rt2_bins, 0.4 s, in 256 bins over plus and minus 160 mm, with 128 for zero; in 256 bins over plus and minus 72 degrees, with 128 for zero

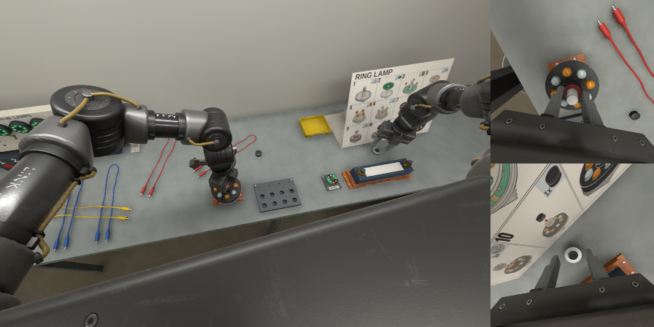R 444 -689 841, 7 -5 -100, -56 -83 0, 48. L 424 -29 875, 0 0 -100, 83 -56 0, 33. Base. Head -15 60. Camera 114 -18 1543, 48 -13 -87, -26 -97 0

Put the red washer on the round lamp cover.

0 128 128 128 128 128 128 144 128 128 128 128 128 128 145 128 128 128 128 128
